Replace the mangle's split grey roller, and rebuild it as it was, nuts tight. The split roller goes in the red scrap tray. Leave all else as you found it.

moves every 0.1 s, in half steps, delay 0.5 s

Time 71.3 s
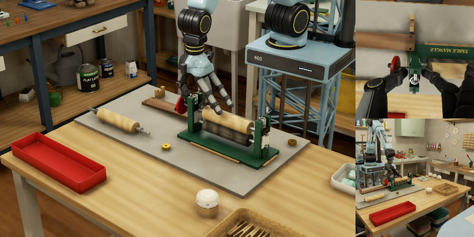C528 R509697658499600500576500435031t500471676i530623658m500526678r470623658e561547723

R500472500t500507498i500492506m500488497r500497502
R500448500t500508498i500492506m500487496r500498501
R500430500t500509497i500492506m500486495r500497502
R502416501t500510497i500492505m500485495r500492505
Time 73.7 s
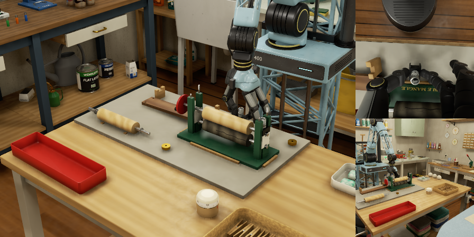C528 R550716666500600500576500434023t500476675i530595676m500523678r470595676e572545719

hold
Rt500510497m500484494
Rt500503499m500494498
Rt500499500m500501500
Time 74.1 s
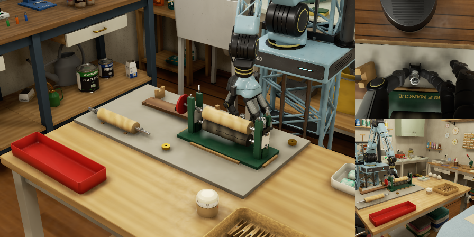C528 R551721667500600500576500434023t500476675i530595676m500523678r470595676e570548714

hold
Rt500499500
Rt500499500m500501500
Rt500497500m500503500
Rt500496500m500504500
hold
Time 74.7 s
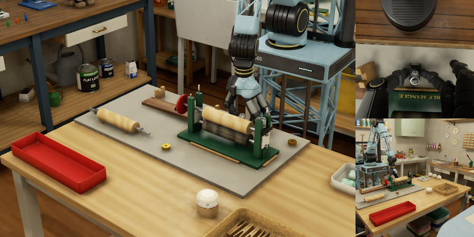C528 R551721667500600500576500434026t500475676i530595676m500524678r470595676e569548714

Ri500514492r500514492
R500496500i500517491r500520488
R500478500i500520488r500521487
R500456500i500516489r500515489
R500434500i500513490r500511492
R501420496i500509493r500508494
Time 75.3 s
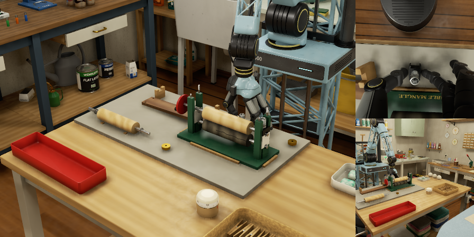C528 R551721667500600500576500434034t500471676i530595676m500528678r470595676e569548714

R503412484r500505496
R506410468i500502498
R510420448
R513432429r500503497
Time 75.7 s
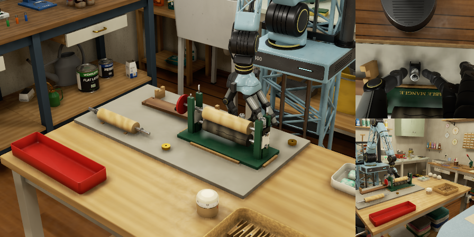C528 R551716667500600499576500435035t500470676i530615665m500529678r470616664e572546718

R515446415i500503497
R517456409
R518460408
R517460409
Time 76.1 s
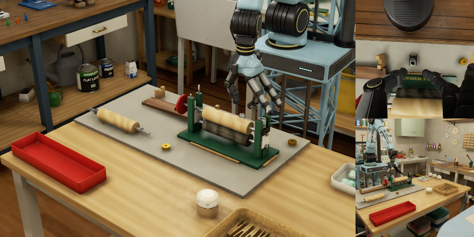C528 R552696662499600499576500435036t500470676i530623658m500529678r470622659e582539732

R517460409
R515460408
R516464411
R515474418
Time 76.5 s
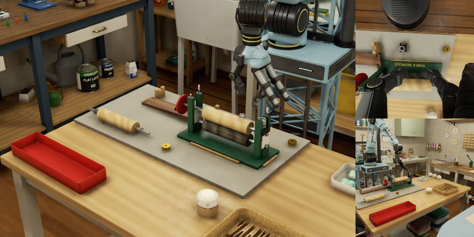C528 R554686647500600500576500435036t500470676i530622660m500529678r470622659e582540729

R511500441
R508522470
R502522491
hold
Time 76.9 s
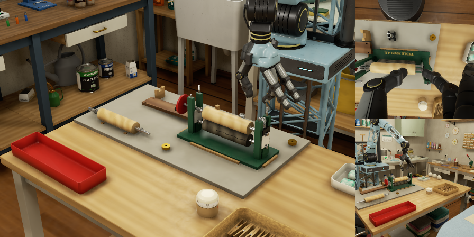C528 R558677627500600500576500434036t500470676i530622660m500529678r470622659e581543720

hold
hold
R500520500
R500542500
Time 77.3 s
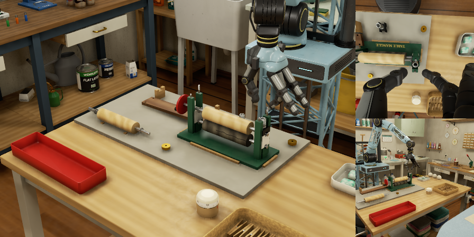C528 R561676614500600500576500434036t500470676i530622659m500529678r470622659e578547711

R500564500
R500570500
R500560500e495518469
R500544500
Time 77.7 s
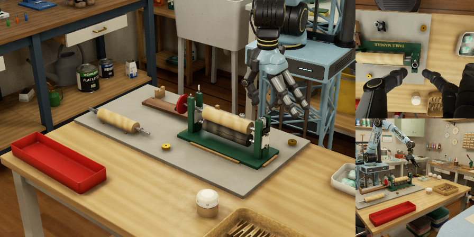C528 R561677614500600500576500434036t500470676i530622659m500529678r470622659e578547711

R502530501
R499522502
hold
R500502500
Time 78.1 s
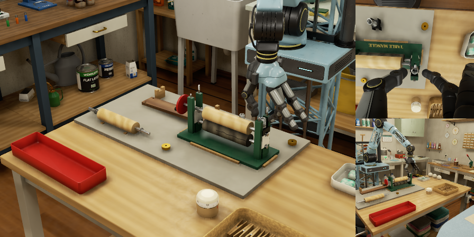C528 R561691614500600500575500434036t500470676i530622659m500529678r470622659e576552704

hold
R500500500
Rt500501500i500503497m500498500r500502498
Rt500505500m500494500
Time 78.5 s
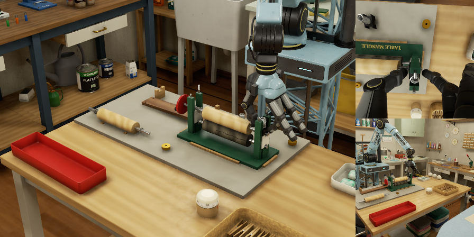C528 R560697614500600500576500434036t500470676i530622659m500529678r470622659e575553701

hold
Ri500503497m500494500r500503497
Rt500505500m500495500
Rt500504499i500502498m500492498r500503498
Rt500509497i500499501m500485494r500499501
Rt500513495i500495504m500479491r500495504
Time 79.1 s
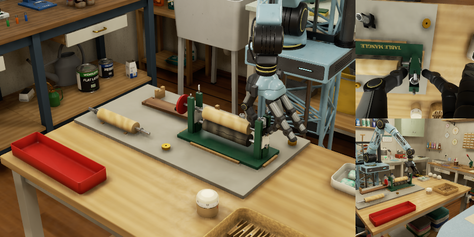C528 R561697614500600500576500434030t500472676i530621660m500526678r470621660e575553701

R500498500i500493506r500492506
R500488500500498500500t500514495i500492506m500479492r500492506
R500472500i500493505r500492506
R500450503i500495503r500492505
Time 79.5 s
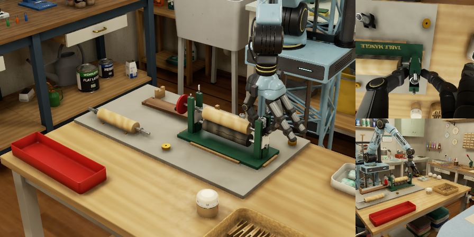C528 R561697614500600500576500434026t500474676i530620661m500523679r470622660e575553701

R500432503r500492505
R500420503i500501499r500493504
R500414506r500493504
R505416522r500493504
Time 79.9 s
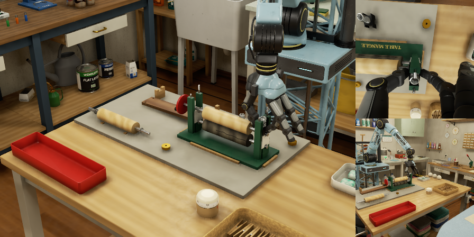C528 R561694614500600500576500435023t500475675i530610669m500522678r470613666e575552702

R509430542
R510484559
R509542566r500497501
R509578563
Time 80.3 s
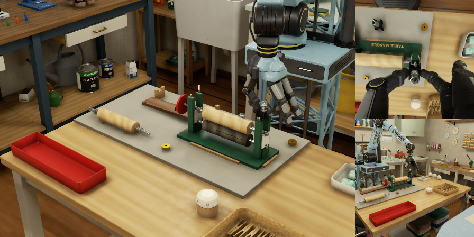C528 R561680614500600499576500435023t500475675i530603673m500522678r470605671e578549708

R510584559
R510586556r500497501
R510586556
R509586555
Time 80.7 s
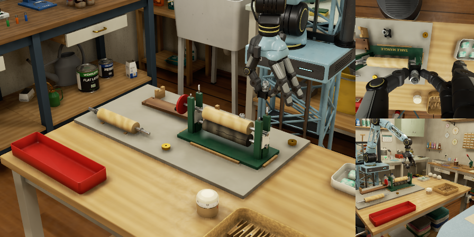C528 R562672624500600499576500435023t500475675i530603673m500522678r470599675e583543720

R510586556
R509584555
R510582553
R507572538
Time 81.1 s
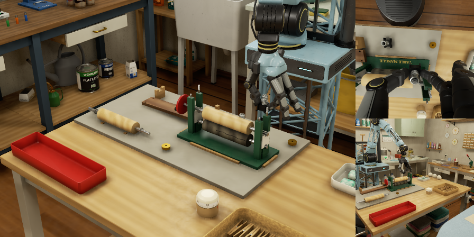C528 R565690636500600500576500435023t500475675i530603673m500522678r470596676e582543720

R503558521
R501540508
R499526504
R500512503
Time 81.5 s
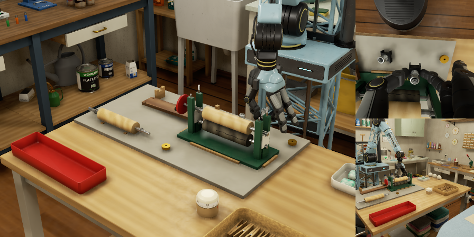C528 R567709648500600500576500435023t500475675i530603673m500522678r470595676e579545715

R502504501
hold
hold
Rt500510497i500504498m500484495
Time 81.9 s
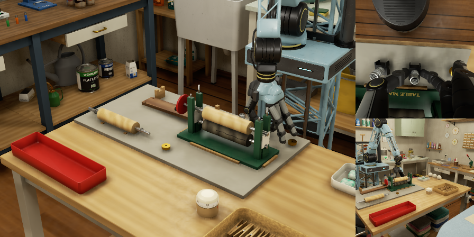C528 R567721652500600500576500435023t500475675i530603673m500522678r470595676e576550707

Rt500503499i500501499m500494498
Rt500499500i500501500m500501500
Ri500499501
Rt500499500i500496503
Rt500499500m500501500
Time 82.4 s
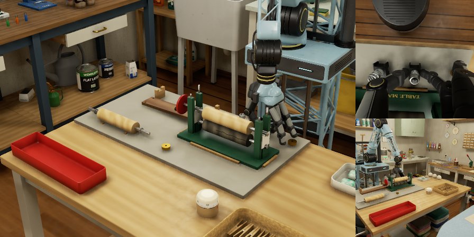C528 R567721652500600500576500435023t500475675i530603673m500522678r470595676e576550706

Rt500497500i500502499m500503500r500504498
Rt500496500i500505497m500505500
Rt500496500
Rt500498500i500509494m500502500r500513493
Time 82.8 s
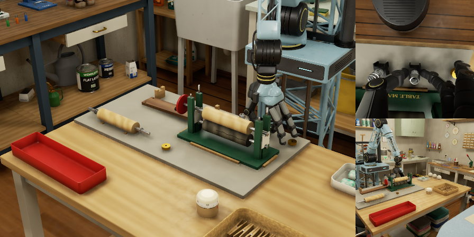C528 R567721652500600500576500435027t500473676i530604673m500524678r470595676e576550706

R500496500i500508495r500516490
R500478500i500513490r500516490
R500456500i500509493r500514490
R499436502i500508493
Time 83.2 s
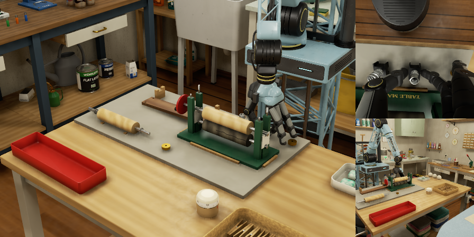C528 R567721652500600500576500435032t500471676i530603674m500526678r470597675e576550706

R499426502i500509493r500508494
R499434502r500506496
R500450500
R498474499i500502498
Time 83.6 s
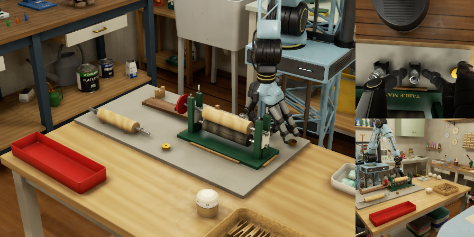C528 R567719652500600500576500435036t500469676i530612668m500529678r470612667e576549708

hold
R500500500r500502498
Rr500502498
hold
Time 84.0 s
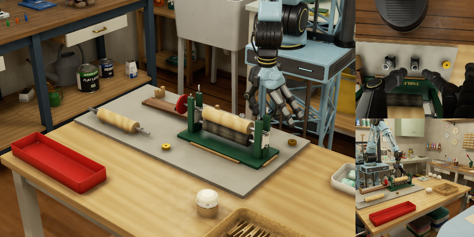C528 R567705653500600499576500435036t500469676i530623659m500529678r470623658e581543720

Rt500491503i500496504m500509502r500497502
Rt500471507i500485512m500526505r500489509
Rt500452504i500473518m500546503r500477515
Rt500448498i500474516m500548499r500480512
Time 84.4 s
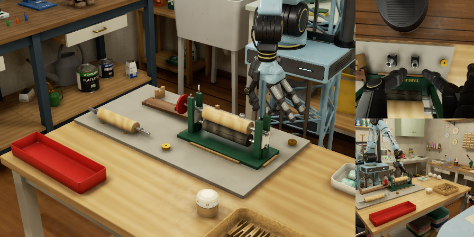C528 R567702653500600500576500435036t500469676i530624657m500529678r470623659e582542723

Ri500479511m500533496r500484509
Rt500478494m500521495r500488505
Rt500490496
hold
R500496500t500499498i500497500m500500499r500497500
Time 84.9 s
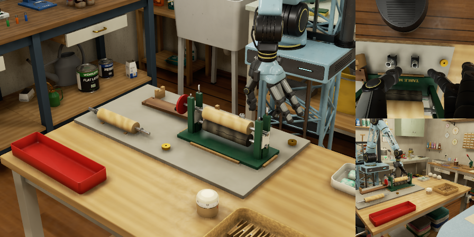C528 R567702653500600500576500435082t500447682i530612667m500552683r470611668e582542723

R498476499500502500500t500503499i500494500m500495500r500495500
R494452498500506500500t500507500i500492500m500491500r500492500
R487432494500518500500t500509500i500490500m500490500r500490500
R479424490500528500500t500511500i500490500m500490500r500490500
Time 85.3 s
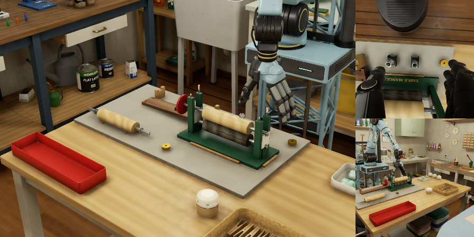C528 R567702653500600500576500435152t500410677i530592678m500588679r470592678e582542723

R475436486500534500500t500509500i500489500m500490500r500489500
R472456487501538498500t500507500i500490500m500489500r500489500
R472470487501538498500t500506500i500490500m500489500r500489500
R473478485500538500500t500506500i500490500m500489500r500489500
